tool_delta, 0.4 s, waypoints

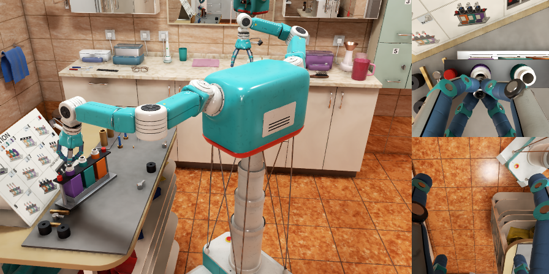R 194 549 1891, 0 100 0, -77 0 -64, 126, tips 0 -73 123, 72 0 123, 0 72 123, -72 0 123. L -484 674 1112, -27 96 12, -27 -20 94, 7, tips 0 10 123, 10 0 123, 0 -11 122, -10 0 123. Base. Camera 868, 0 47 88, 100 0 0

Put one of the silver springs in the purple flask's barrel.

R500501501500500500500i500500500r500500500 L500502505499503500493t500485491i478500486m500521487r522500485 B500500500
